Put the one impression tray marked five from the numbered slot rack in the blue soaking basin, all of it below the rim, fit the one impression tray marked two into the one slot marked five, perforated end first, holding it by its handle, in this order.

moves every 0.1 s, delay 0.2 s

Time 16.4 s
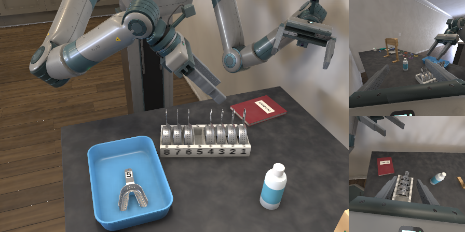C537 R528614423571571501503498400070e413609451 L583602447460512409408488539128e562653545

hold
hold
hold
R503504501500500500496
R508510501500500500484
R514519501
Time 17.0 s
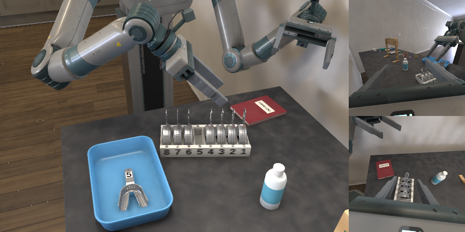C537 R529615423572570500501500400070e413611452 L583602447460512409408489539128e562653545

R519525501500500500488
R521529501
R522529501
R518525500
R514518501
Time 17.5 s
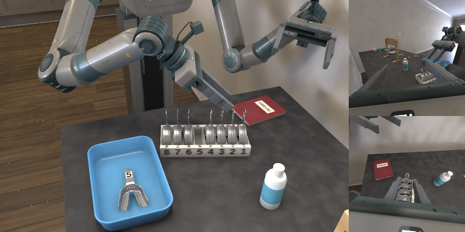C537 R536625423572570501501501400042e419616454 L583602447460512409408488539128e562653545

R508512501
R505506501
hold
R501500501
hold
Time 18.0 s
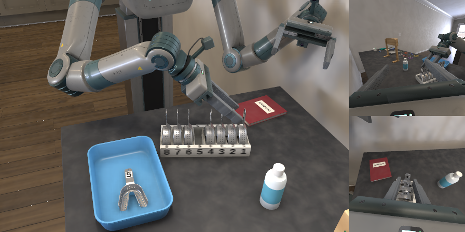C537 R541632423572570501501500400042e422619455 L583602447460512409408489539128e562653545

R500499501499500500460
R500499501499500500460
R500499501500500500470
hold
hold
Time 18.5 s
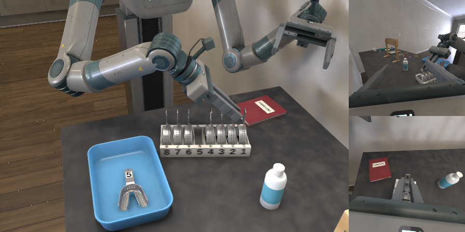C537 R541632423572570500501500400019e422619456 L583602447460512409408488539128e562653545

hold
R500495502
R500489502
R500479501
R500469501
R500458501e506477487
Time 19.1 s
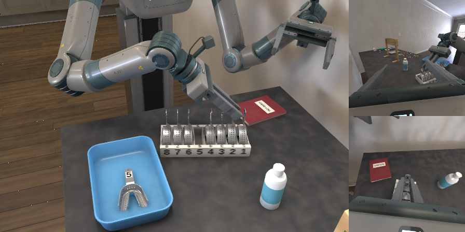C537 R541629423572570501501500400019e422618455 L583602447460512409408488539128e562653545

R500449502
R500442501
R500441502
R500450501
R500463501
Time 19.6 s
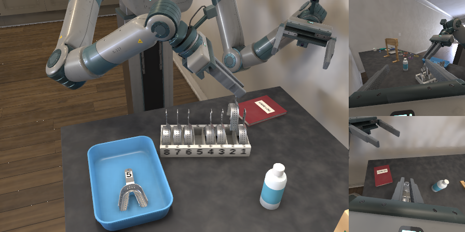C537 R541605423572570500501500400019e426606449 L583602447460512409408489539128e562653545

R500480501
hold
hold
hold
R494496501
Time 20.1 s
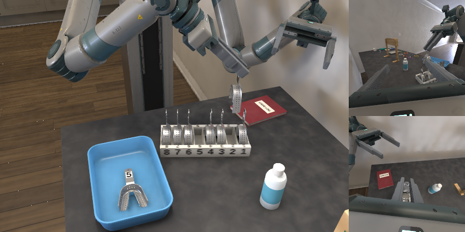C537 R541598423572570501501500400019e428601446 L583602447460512409408488539128e562653545

R486494502
R473492502
R462494502
R456499502
R456507502500500500500
R464517502
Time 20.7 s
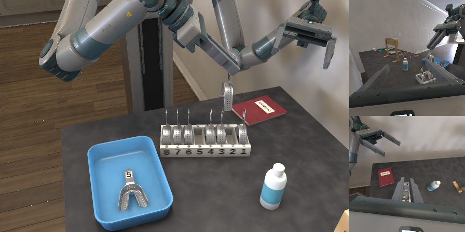C537 R531596423572569500500500400019e418601447 L583602447460512409409488539128e562653545

R475528502
R487536502
R495541501
R499542501
R500540501
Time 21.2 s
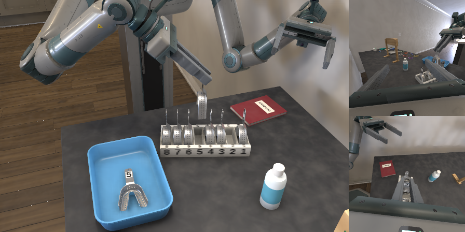C537 R519607423572569500500500400019e406608453 L583602447460512409408489539128e562653545

R500533502
R500523501
R500513501
hold
hold
